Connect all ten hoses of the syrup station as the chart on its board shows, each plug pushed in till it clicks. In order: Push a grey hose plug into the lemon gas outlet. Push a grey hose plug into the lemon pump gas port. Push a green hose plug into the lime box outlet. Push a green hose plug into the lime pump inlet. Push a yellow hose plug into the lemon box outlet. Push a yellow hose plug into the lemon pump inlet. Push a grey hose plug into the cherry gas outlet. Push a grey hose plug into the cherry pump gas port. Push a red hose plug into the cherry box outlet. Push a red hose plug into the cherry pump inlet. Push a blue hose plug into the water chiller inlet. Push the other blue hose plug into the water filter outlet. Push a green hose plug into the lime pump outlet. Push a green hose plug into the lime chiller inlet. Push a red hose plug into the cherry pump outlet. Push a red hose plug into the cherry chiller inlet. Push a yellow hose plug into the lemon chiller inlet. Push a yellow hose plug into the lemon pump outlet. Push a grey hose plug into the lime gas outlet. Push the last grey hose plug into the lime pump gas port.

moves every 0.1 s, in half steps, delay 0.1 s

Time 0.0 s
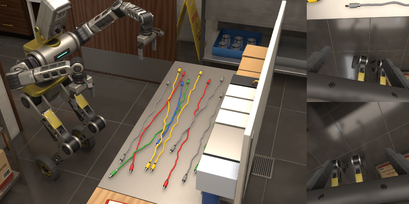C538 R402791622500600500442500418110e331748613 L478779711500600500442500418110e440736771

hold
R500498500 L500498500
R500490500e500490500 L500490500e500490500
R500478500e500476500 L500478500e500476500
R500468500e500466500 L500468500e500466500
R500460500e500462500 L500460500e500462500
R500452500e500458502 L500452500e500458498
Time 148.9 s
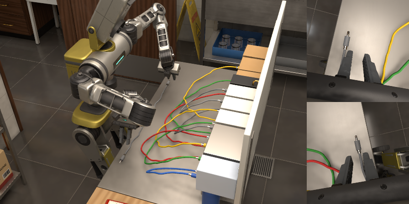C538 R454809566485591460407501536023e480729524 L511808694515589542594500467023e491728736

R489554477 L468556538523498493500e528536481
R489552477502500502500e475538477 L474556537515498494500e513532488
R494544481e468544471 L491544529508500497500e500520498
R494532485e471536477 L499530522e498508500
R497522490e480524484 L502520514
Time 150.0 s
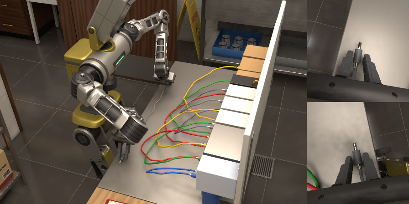C538 R451824559484591461407499536023e472742517 L506823704518582555595501468023e496735732

hold
hold
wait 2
R514492496500498500500e491498489 L515492494498502500500
R529484491500496500500e484494484 L536484484496504498500
R542476483500492500500e488476481 L559472473496508496500
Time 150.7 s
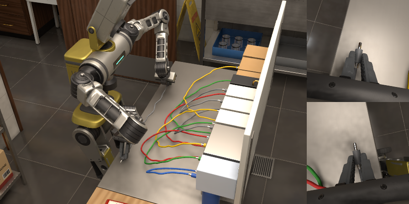C538 R453823559485591461406499535014e471742516 L508822703519582554594500467014e496735732

R556468479500490498500e494462487 L577464467496512496500
R566462478498488500500 L586456464494514497500
R570458478498486500500 L588450462492514497500
R566450478500484500500 L582442462491516495500
R558440481500482500500 L576432461489520495500
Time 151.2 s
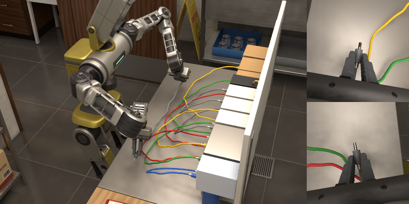C538 R469813553489591459403500525014e469732512 L530811694527585546590495456014e498732731

R555434488500478500500 L572426463487524493500
R552432494500476500500 L568424464485528494500
R549430502500474500500 L560424463485530492500
R544432511500472500500 L550428464483530492500
R537436522498472500500e513446523 L540436465483532492500
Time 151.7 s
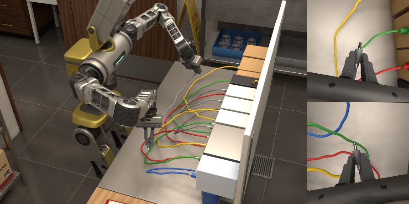C538 R484794552499591458400500502014e468717510 L548790684542587526576483437014e496727733

R532440531498472500500e515444526 L531442468483532492500
R530446537500470500500e513454527 L523448471483532492500
R526452537500470500500 L517456472483532492500
R528456537500470498500 L513464472483532492500
R532460536500472500500 L513470474483532492500
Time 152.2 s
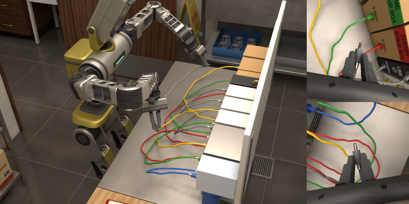C538 R492779561511590459403500475014e471704517 L555776676552585498552466421014e488725737

R536466536500472500500 L511476475483532492500
R540470536502470500500 L511482473483532492500
R542474533502470500500 L509488473483532494500
R546480533500470500500 L509492473483532494500
R548484533500470500500 L507498473483532492500
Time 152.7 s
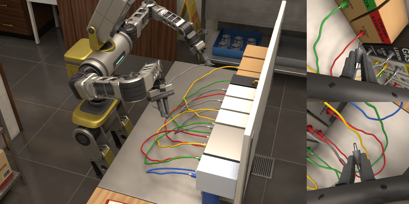C538 R503770571521591464414500449014e474700523 L558771669553579468524451416014e482725740

R552488530500472500500 L505504473483532492500
R556492528500472498500 L503508473483532494500
R562496527500470498500 L501512474483532494500
R568498526500470500500 L501518472483532492500
R571502524500470500500 L502526464483532492500
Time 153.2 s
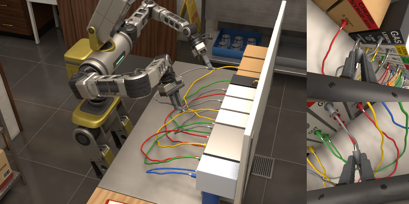C538 R518768579531590471432500427014e478700528 L560772661544568441495437423014e481725740

R575506521502470500500 L504540447485528492500
R577510521502470500500 L506554433487524493500
R579516519500472500500 L515562424492516497500
R578524517500472498500 L525564423498508498500e583514450
R574536512500476498500 L529560424e580514442
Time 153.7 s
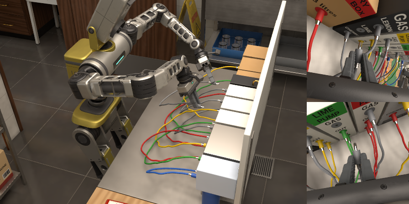C538 R539771585537591480454500411014e483705534 L563786645534558426476429434014e494728734

R565546505500482498500 L530552430500500498500e570518442
R546548501500490500500 L522544447e551518452
R530542499500494500500 L516528464e532514466
R514524498 L506512481e516506482
R504508500 Le505498495
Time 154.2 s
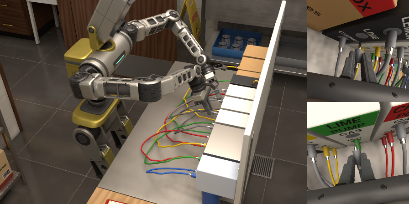C538 R552781586540590485465500406014e487714539 L569797630534558426475429434014e511732721

hold
hold
hold
hold
hold
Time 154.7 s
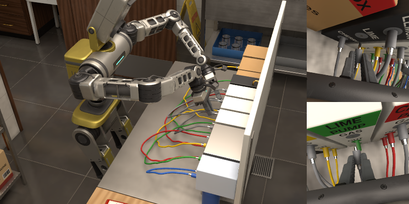C538 R553782586540590485465500406014e487715540 L569797630534558426475429434014e511732721

R511500495502500500500 L514500498
R523500491 L525498493
R525502491 L525500491500500502500
R523500491 L523500491
R525498487500502498500 L525496493500498498500
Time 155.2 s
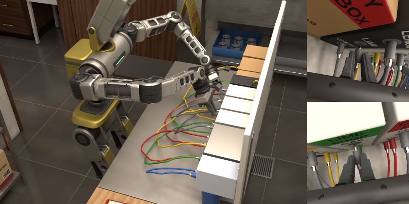C538 R557783585540591486465501406014e488716540 L574797628533558426476429434014e513733719

R530496482497504494500 L533494492497494494500
R537494476497504490500 L539490489497492492500
R537492474495504489500 L541488491495492491500
R539492471489504489500 L543488489489492493500
R537494472483504494500 L535488492483492496500
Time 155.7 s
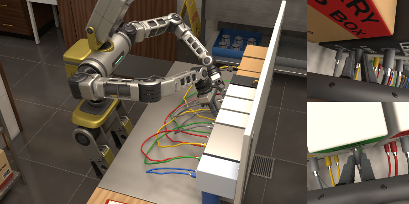C538 R559782584540591485464500407014e488717542 L577797627534557426476429434014e515735716

R535496472479502496500 L533490490480492498500
R533498472475502497500 L533490490476492501500
R529498474477502497500 L533490488480494500500
R529498474483502496500 L535490488484494498500
R529498474489502495500 L535490488490492497500
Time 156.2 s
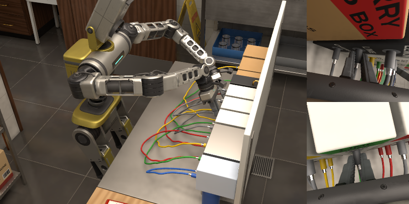C538 R560782583536589471465484408014e490717550 L577797627532547418479419445014e511744718

hold
hold
R516500486498502496500 L519494494498496498500
R505500495500500500500 L508500499500500500500e492508503
R502500498 L504500500
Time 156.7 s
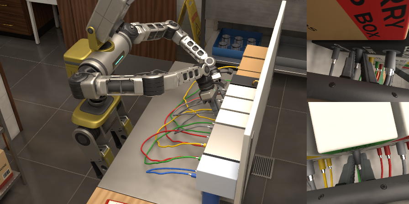C538 R560782583535589470466482408014e491717551 L577797627532546417480417447014e510746718

R502500498500500498510 L504500498500500500510
R504500496500502498509 L506500497500498500509
hold
R500500500500500500500 L498502500500500500500
R496498502 L498498504
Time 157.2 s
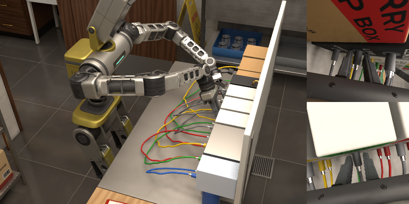C538 R560782583535589470465483408023e491716551 L577797627532546417480417447023e510747718

R493484507 L494490519
R485468512 L486480536
R472452517 L477468559
R460446521500500500537 L471456578
R448450520 L468452588
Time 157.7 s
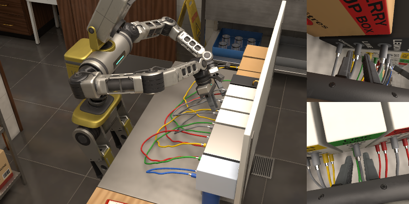C538 R556775586535589470465483408023e490712550 L573792637532546417481417447023e505743724

R436460520 L466452589
R427474517 L468450588
R425486515 L468448588500500500537
R429496512e486474485 L468444584
R435498510e489478489 L469440578
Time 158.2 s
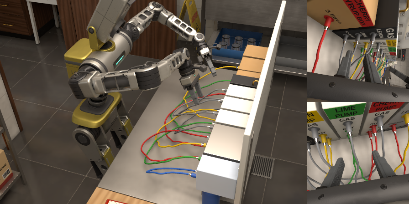C538 R537767591536589470465483408060e486703544 L564778662533546417481418447041e489727737

R450500506 L473444566
R466500504 L479454549
R484500502 L489474527
hold
hold
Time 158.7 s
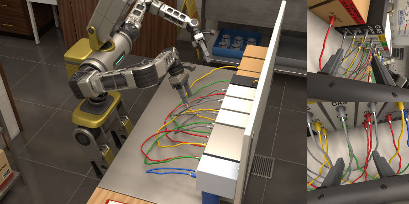C538 R527766592535589470465483408060e484699542 L558766675532546417481418447060e476716741

hold
hold
hold
hold
hold
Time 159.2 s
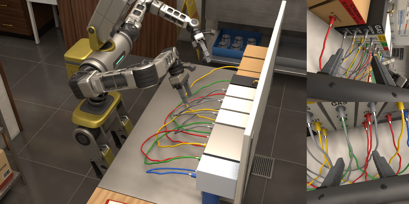C538 R527766592535589470465483408060e484699542 L558766675532546417481418447060e476716741

hold
hold
hold
hold
hold
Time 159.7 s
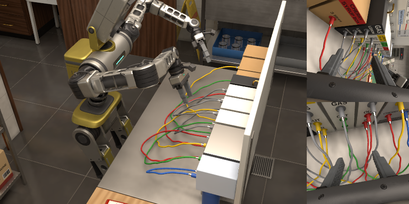C538 R527766592535589470465483408060e484699542 L558766675532546417481418447060e476716741

done
